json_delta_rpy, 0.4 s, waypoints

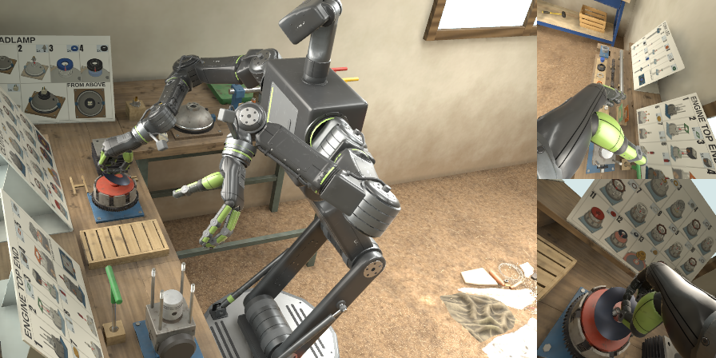R 507 -214 117, 25 -3 -97, 97 -1 25, 0, tips 17 37 107, 20 48 106, 7 45 65, -10 42 58, -22 41 53. L 475 389 430, 79 -3 -61, 19 -94 29, 96, tips 15 12 123, 21 -106 124, 4 -106 125, -13 -107 122, -28 -104 102. Base. Camera 808 1262 1186, -40 -72 -57, -91 40 14

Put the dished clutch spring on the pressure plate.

{"right": {"position": {"x": 0.0, "y": 0.0, "z": -8.0}, "thumb": {"thumb_x": 1.4, "thumb_y": 4.7, "thumb_z": -2.7}, "index": {"index_x": 1.1, "index_y": -3.0, "index_z": -1.6}, "middle": {"middle_x": -0.1, "middle_y": 0.1, "middle_z": 0.0}, "ring": {"ring_x": 0.3, "ring_y": -0.2, "ring_z": 0.2}, "little": {"little_x": 0.8, "little_y": -0.7, "little_z": 1.3}}, "left": {"position": {"x": 0.0, "y": 0.4, "z": 0.1}}, "base": {"forward": -0.2, "left": -0.5, "turn_left": 0.0}}
